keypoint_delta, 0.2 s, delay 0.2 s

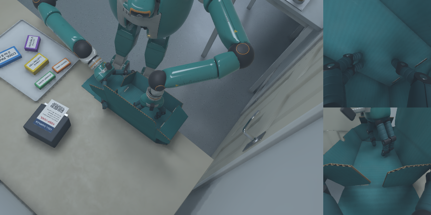R 22 1073 567, 74 36 -57, -59 -6 -81, 126, tips 0 -103 125, 12 103 128, -12 103 129. L 125 1092 479, -4 99 -14, 100 3 -6, 60, tips 0 39 145, 12 -39 147, -12 -37 146. Base. Camera 1963, 15 89 42, 99 -17 0

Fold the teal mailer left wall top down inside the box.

R500499498500501500500502501t500500500i500500500m500488507 L502509500494501502503500502t500499501i500500501m500500500
